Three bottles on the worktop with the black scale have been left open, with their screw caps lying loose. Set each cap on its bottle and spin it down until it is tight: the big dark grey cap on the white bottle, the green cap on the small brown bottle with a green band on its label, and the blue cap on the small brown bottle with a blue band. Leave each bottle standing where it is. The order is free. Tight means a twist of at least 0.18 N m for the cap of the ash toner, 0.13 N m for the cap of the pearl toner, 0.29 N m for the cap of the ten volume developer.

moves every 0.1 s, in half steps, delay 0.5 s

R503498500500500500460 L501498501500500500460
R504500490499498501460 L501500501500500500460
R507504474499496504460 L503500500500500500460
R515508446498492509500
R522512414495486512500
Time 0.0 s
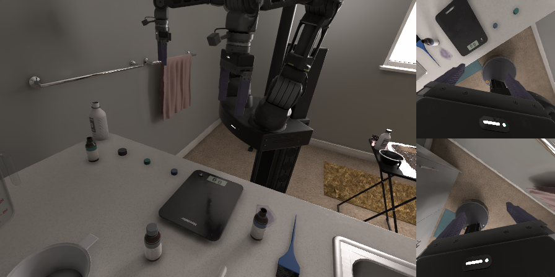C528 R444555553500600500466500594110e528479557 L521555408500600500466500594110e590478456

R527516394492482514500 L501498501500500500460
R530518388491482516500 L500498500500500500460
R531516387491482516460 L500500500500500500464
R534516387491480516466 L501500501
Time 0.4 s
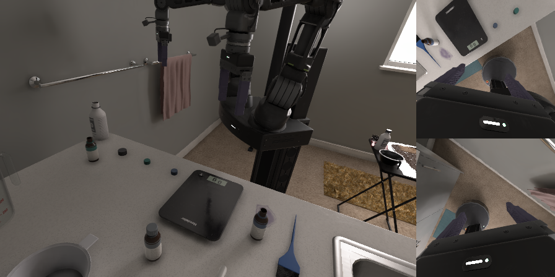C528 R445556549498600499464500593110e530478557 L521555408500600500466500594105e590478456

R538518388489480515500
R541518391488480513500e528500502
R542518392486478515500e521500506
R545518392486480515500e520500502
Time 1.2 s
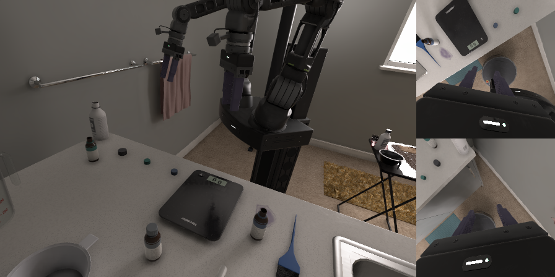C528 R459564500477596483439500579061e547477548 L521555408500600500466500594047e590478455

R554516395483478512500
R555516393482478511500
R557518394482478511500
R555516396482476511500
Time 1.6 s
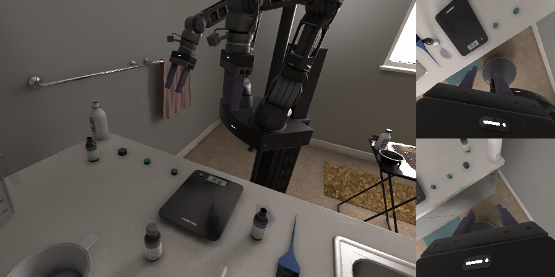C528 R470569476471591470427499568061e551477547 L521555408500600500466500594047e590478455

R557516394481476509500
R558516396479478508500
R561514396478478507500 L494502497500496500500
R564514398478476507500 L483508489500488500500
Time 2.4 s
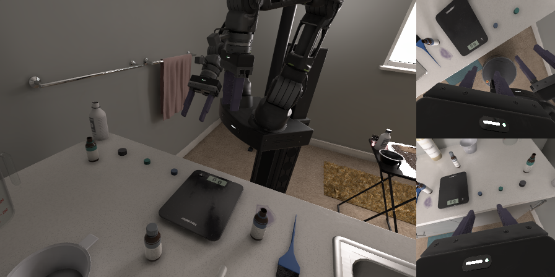C528 R494578429472574439409499541061e546479534 L521555407500600500466500594047e590478455

R582512415476476502500 L443552482499428501500
R582512420476476502500 L453552492499428501500
R570508436480480501500 L460550499499428501500
R548504457484486499500 L466550504499428501500
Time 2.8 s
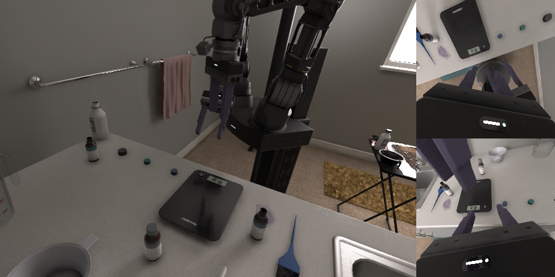C528 R510583407480562424403499524061e534483523 L511561401501600500443500582047e585478445

R523500478490492499500 L469552507499428501500
R508498494 L469552507499428501500
R500496500 L465550503499428501500
L462550500499428501500
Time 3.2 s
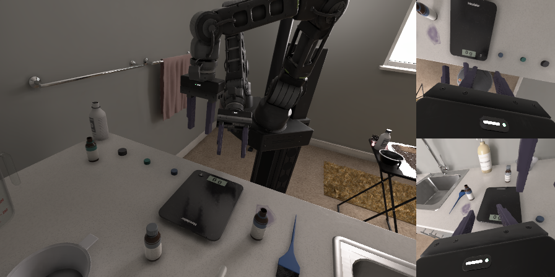C528 R527587388493549413400499507061e526492509 L499573398501600500408501540047e577484425

L460552496499432501500e462536462
L463552493499438501500
L473546494499456501500
L487538499499480501500
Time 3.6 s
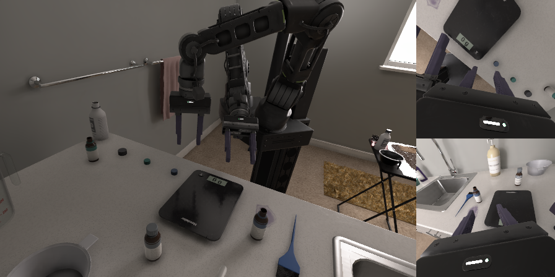C528 R532587384498544410400500503061e523497504 L492585398501600500401501486047e571490416

L497524500
R503498503
L502498504500500500500
hold
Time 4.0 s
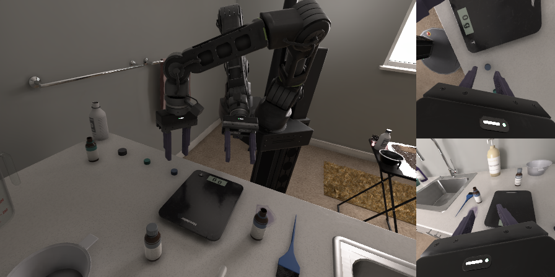C528 R532587383498544410400500503061e523497504 L483597397501600500420501441047e562497408

L500498503
hold
hold
hold
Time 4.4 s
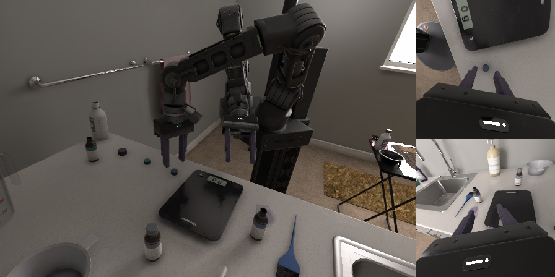C528 R532587383498544410400500503061e523497504 L482602396500600500423500437047e559500406

hold
hold
R502496504 L504496504
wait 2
L500498503
hold
L500500503
L500510503
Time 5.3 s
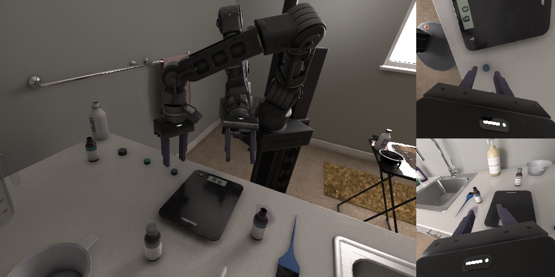C528 R532587384498544410400500503061e523497504 L482601397500600500423500437047e559500406

L501522501
L501532499
L501536499
L501532501
L503522503
R502498504
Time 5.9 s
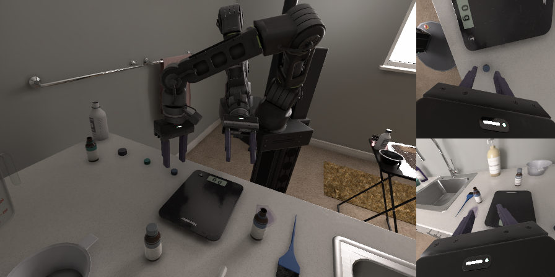C528 R532587384498544410400500503061e523497504 L482603397501600500423500437047e559500406

hold
L501498501
hold
hold
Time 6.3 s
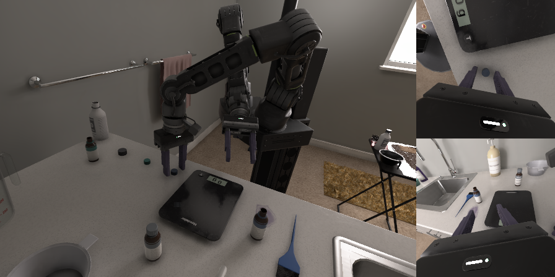C528 R532587384498544410400500503061e523497504 L482611396501600500423500437047e556503404

L500498503501500501460
L500498503501500501460
L501498501500500500460
L503498503499500501460
L502498504499500501467
hold
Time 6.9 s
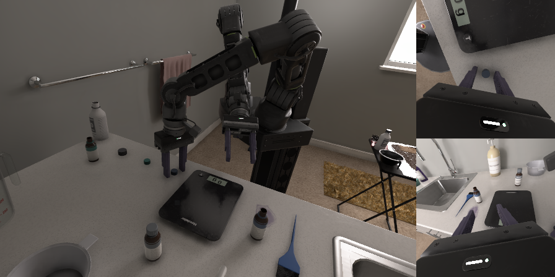C528 R532587384498544410400500503061e523497504 L482612396500600500423500437047e556503404

hold
hold
hold
hold
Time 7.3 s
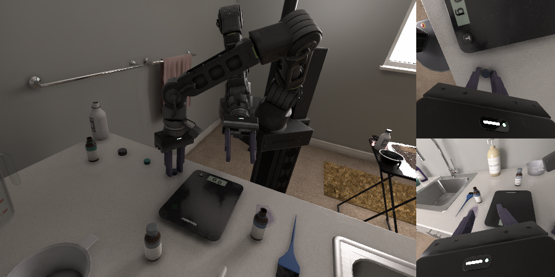C528 R532587384498544410400500503061e523497504 L482612396500600500423500437024e557503404

L503478500500498500500
R500498503500498500500 L507458495500496500500
L523438481499484499500
L541424464500472500500e543468521
L559422448501460499500
L573432436501452499500
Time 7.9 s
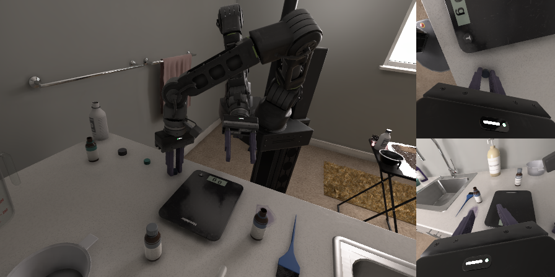C528 R532587384498544410400500503061e523497504 L482612396499600500423500437021e557503404

L576446429500446500500
R501500499 L582460423499442499500
R506504484 L586470422500442497500
R511512464 L586480422500442500500
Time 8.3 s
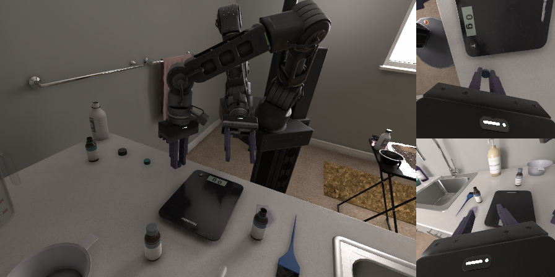C528 R532587384499544410400500502061e522497504 L487599391499600500431499428021e563497408

R520520431 L586486419500440500500
R526526404 L589488419499438499500
R530530394 L587496420499440499500
R527528400 L583504425499444499500
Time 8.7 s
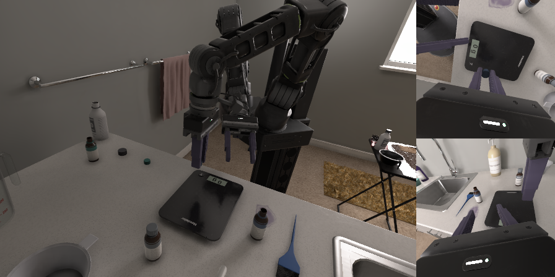C528 R532587383499544410400500502061e522497504 L504587375499600500466500406021e573490415

R523520426 L567508442500456500500
R517512453 L549512458500472500500
R506504479 L533512473499486499500e509514481
R503500497499500501500 L521510484
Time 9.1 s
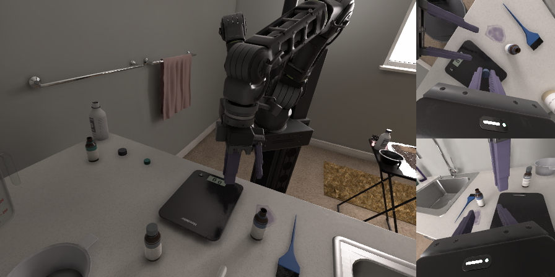C528 R536592368499544410400501502061e527506493 L523584356500600500512500401021e578489416

R500496503 L510504493
L503500500
hold
hold
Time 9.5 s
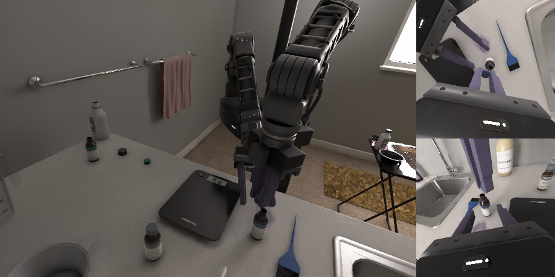C528 R540597350499544410400500502061e535520482 L537586342500600501544501410021e579492412

hold
R501506490 L500498506500498500500
R499514475
R500522462 L500496508
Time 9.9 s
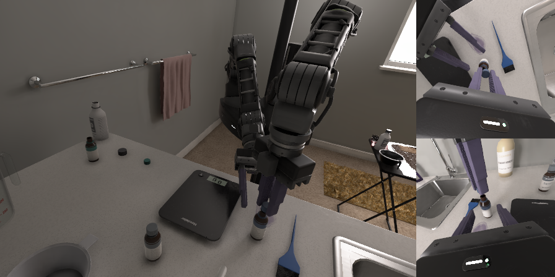C528 R540597350498544410400500502061e536521482 L540587340500600500546500411021e580493410

R498524455 L500496511
R500518462
R502510474 L500496506
R502504489 L500496506
hold
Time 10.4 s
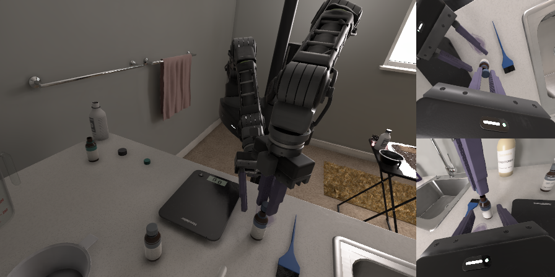C528 R540599347498544410400500502061e537525480 L540587340500600500547500412021e580493410

hold
hold
R500498503500500500460
R500498503500500500460
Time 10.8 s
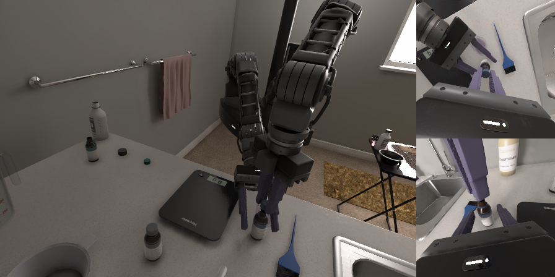C528 R540604338498544410400500502061e540537476 L540587341500600500547500412021e580493411

R500498503500500500460
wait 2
R502496504500500500460
R502496504500500500460
R502498504500500500466
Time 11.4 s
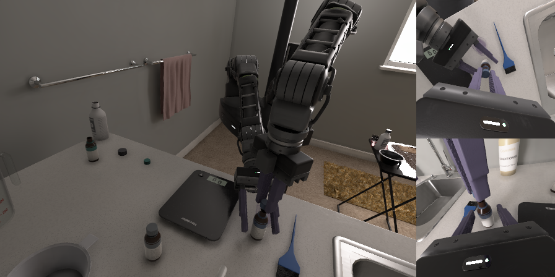C528 R540604337498544410400500502061e540538476 L540587341500600500547500412021e580492411

R500498503
hold
hold
hold
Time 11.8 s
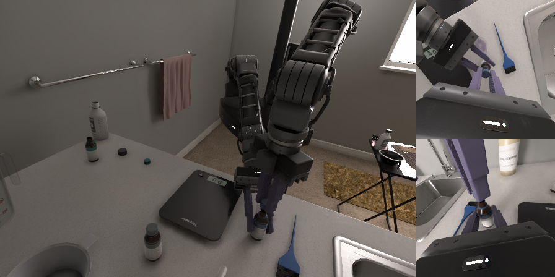C528 R540604337498544410400500502033e540538476 L540587341500600500547500412021e580492411

hold
L503508503499500501500
L502516504
L500516503
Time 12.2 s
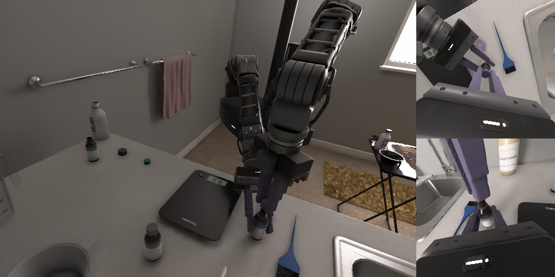C528 R540604337498544410400500502032e540538476 L540587341500600500547500412021e580492411

L501512501
hold
hold
hold
